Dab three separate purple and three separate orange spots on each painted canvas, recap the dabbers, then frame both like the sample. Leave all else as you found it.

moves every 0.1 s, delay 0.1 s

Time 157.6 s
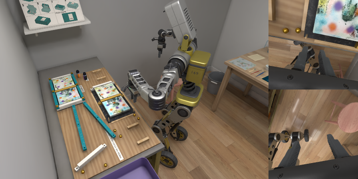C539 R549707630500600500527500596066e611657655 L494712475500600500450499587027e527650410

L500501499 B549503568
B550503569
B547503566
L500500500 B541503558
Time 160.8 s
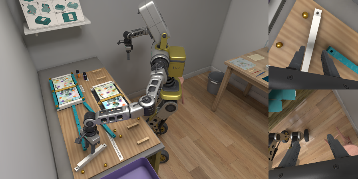C539 R481707620500600500493500600066e537657665 L433719380485598484425500567040e508659412

L487501483e482502509
L493500492
L497499498
L500500500499500500500
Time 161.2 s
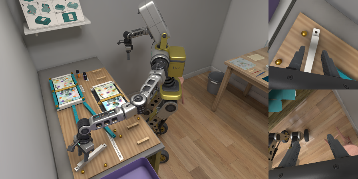C539 R481707620500600500493500600066e537657665 L429719373483597482426499567040e503660414

hold
hold
L502501503502500499500
L505503506504500497500
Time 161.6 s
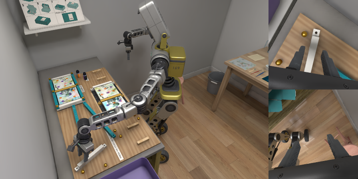C539 R481707620500600500493500600066e537657665 L429720373483597481426500567040e503660414

L509505511507500494500
L513507515509501491500
L514509515510501491500
L512511513509500492500
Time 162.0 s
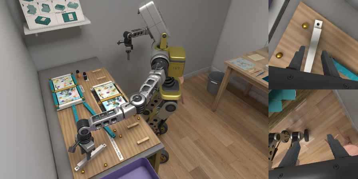C539 R481707620500600500493500600066e537657665 L434722378493599492426500567040e501661416

L508512509506500495500
L504513505503500497500
L502510502
L500506500
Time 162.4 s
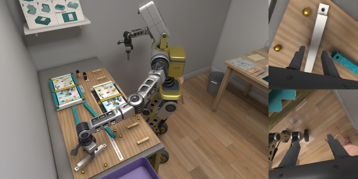C539 R481707620500600500493500600066e537657665 L436727381499600500426499567040e499662417

L500503499
L500501500
hold
L500500500500500500460
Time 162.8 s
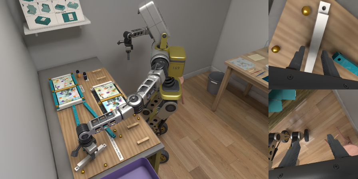C539 R481707620500600500493500600066e537657665 L436728382500600501426499567040e498663417

hold
L500500500
hold
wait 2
L500494500
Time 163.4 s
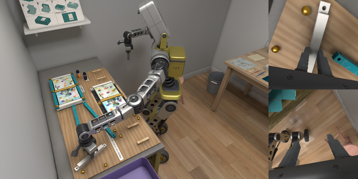C539 R481707620500600500493500600066e537657665 L436728382500600501426499567019e498663417

L500486500
L501474501
L503467505500501500500
L509472516500503500500
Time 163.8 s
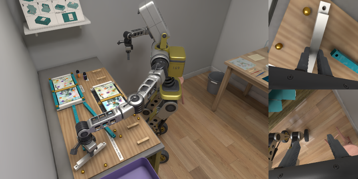C539 R481707620500600500493500600066e537657665 L437720382500600500426499567019e501659415

L515481528500504500500
L522490538500505500500
L526496545501507500500
L528499548501507499500
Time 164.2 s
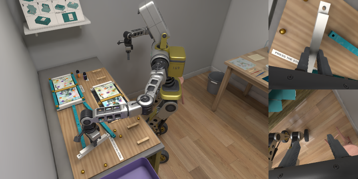C539 R481707620500600500493500600066e537657665 L444713395499600499431500572019e517655409

L528500549501507499500
L527500549501507500500
L527499549501507500500
L527499549501507499500
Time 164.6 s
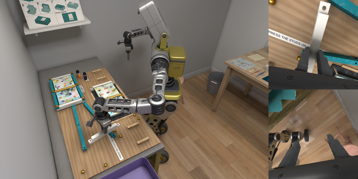C539 R481707620500600500493500600066e537657665 L456713416499600499439500579019e529652406

L527499549501508499500
L526499547501507500500
L524499543501506500500
L518500532501505499500
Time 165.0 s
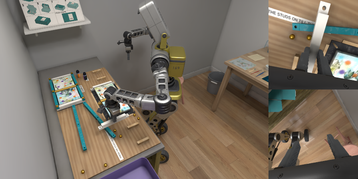C539 R481707620500600500493500600066e537657665 L467712437499600500448500586019e533650406

L511500521501503499500
L505500510501502500500
hold
L500500500500500500500
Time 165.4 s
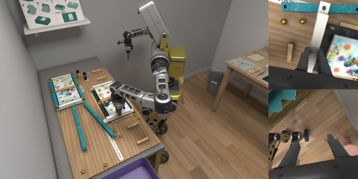C539 R481707620500600500493500600066e537657665 L472712445500600501452499588019e533650406

hold
hold
L501501504
L502502509
L503503517
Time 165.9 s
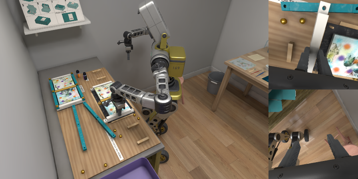C539 R481707620500600500493500600066e537657665 L472712446500600501452499588019e532651406

L504505523
L504506524
L504507521
L503508514
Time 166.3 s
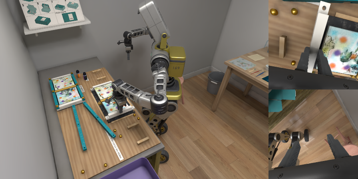C539 R481707620500600500493500600066e537657665 L473715456500600500452499588019e526653407

L501509507
L501509503
L500508501
L500506500
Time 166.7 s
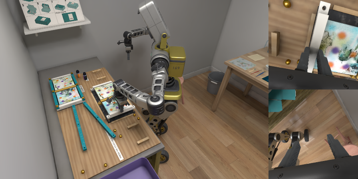C539 R481707620500600500493500600066e537657665 L474719459500600501452499588019e524654407

L500504500
hold
hold
hold
